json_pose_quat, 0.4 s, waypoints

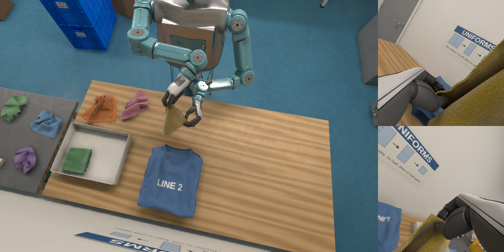R 565 17 1191, 41 -26 -87, 73 -48 49, 0, tips 15 43 122, 21 56 125, 2 58 126. L 557 72 992, 75 -64 -20, -65 -76 0, 0, tips 17 -42 123, 22 -56 125, 4 -53 123. Base. Camera 950 189 1982, -36 -9 -93, -21 98 -1
{"right": {"position": [0.565, 0.017, 1.191], "rotation": [0.221, 0.851, 0.461, 0.120], "gripper": 0.000, "thumb": [0.015, 0.043, 0.122], "index": [0.021, 0.056, 0.125], "middle": [0.002, 0.058, 0.126]}, "left": {"position": [0.557, 0.072, 0.992], "rotation": [0.220, 0.726, -0.267, 0.595], "gripper": 0.000, "thumb": [0.017, -0.042, 0.123], "index": [0.022, -0.056, 0.125], "middle": [0.004, -0.053, 0.123]}, "base": [0.000, 0.000, 0.000]}

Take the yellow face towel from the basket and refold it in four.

{"right": {"position": [0.565, 0.014, 1.189], "rotation": [0.216, 0.848, 0.468, 0.124], "thumb": [0.020, 0.075, 0.103], "index": [0.020, 0.031, 0.112], "middle": [0.005, 0.043, 0.118]}, "left": {"position": [0.557, 0.078, 0.993], "rotation": [0.210, 0.728, -0.288, 0.586], "thumb": [0.021, -0.078, 0.102], "index": [0.019, -0.029, 0.111], "middle": [0.005, -0.044, 0.118]}}
